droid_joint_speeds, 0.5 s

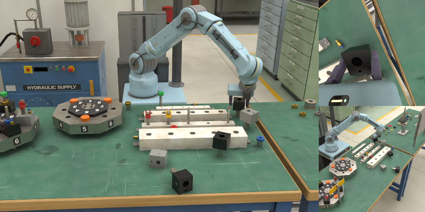R joints -44 46 -2 79 -2 79 25, 443 430 65, -33 11 -94, 26 96 2, 56. Torso joints 480. Base. Camera 1800 0 655, -92 4 -40, 5 100 0

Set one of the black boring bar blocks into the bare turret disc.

[0.00, -0.01, 0.00, 0.03, 0.01, -0.02, 0.00, 0.51, 0.000, 0.000, 0.000, 0.000]
